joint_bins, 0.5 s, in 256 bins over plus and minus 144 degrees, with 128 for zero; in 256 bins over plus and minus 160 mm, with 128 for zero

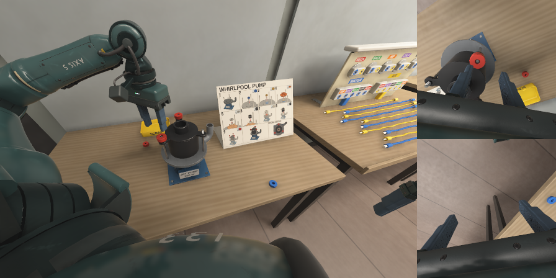R joints -27 133 25 119 -60 65 -138, 382 -279 205, 0 0 -100, 0 100 0, 110. L joints 124 80 -100 123 -73 106 -131, 329 345 263, 1 1 -100, -8 100 1, 47. Torso joints 330. Base. Head 29 41. Camera 103 40 506, 66 36 -66, 48 -88 0

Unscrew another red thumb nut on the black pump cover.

128 128 128 128 128 128 128 255 128 127 129 130 130 128 122 109 128 128 128 128 128 128
